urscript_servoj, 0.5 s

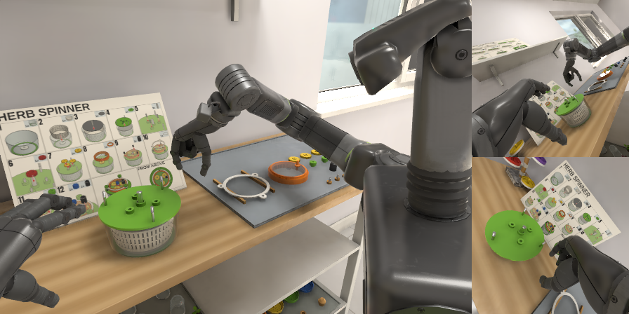R joints 107 47 -65 117 70 -104 66, 490 -188 155, 1 -3 -100, 100 -8 1, 30, tips 15 17 125, 15 81 125, 6 43 74, -10 40 66, -21 39 60. L joints 122 65 -111 98 7 48 89, 503 158 181, 15 -75 -64, -12 63 -77, 96, tips 15 12 123, 21 -106 124, 4 -106 125, -13 -107 122, -28 -104 102. Torso joints 175. Base. Camera 182 385 467, 30 -86 -40, -94 -34 2
servoj([1.8618, 0.8215, -1.1338, 2.0479, 1.2299, -1.8124, 1.1583]) # right
rq_move(175) # right
set_thumb([0.015, 0.017, 0.125]) # right
set_index([0.015, 0.081, 0.125]) # right
set_middle([0.006, 0.043, 0.074]) # right
set_ring([-0.010, 0.040, 0.066]) # right
set_little([-0.021, 0.039, 0.060]) # right
servoj([2.1283, 1.1364, -1.9369, 1.7138, 0.1175, 0.8356, 1.5612]) # left
rq_move(0) # left
set_thumb([0.015, 0.012, 0.123]) # left
set_index([0.021, -0.106, 0.124]) # left
set_middle([0.004, -0.106, 0.125]) # left
set_ring([-0.013, -0.107, 0.122]) # left
set_little([-0.028, -0.104, 0.102]) # left
set_torso([0.175])
set_base([0.000, 0.000, 0.0000])

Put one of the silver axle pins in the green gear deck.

servoj([1.7929, 1.2911, -1.0161, 2.3250, 1.4166, -1.6841, 0.9914]) # right
rq_move(204) # right
set_thumb([0.015, 0.024, 0.124]) # right
set_index([0.015, 0.070, 0.125]) # right
set_middle([0.006, 0.044, 0.074]) # right
set_little([-0.021, 0.040, 0.060]) # right
servoj([2.1236, 1.1342, -1.9374, 1.7107, 0.1190, 0.8367, 1.5577]) # left
set_torso([0.176])
set_base([0.000, 0.000, 0.0002])
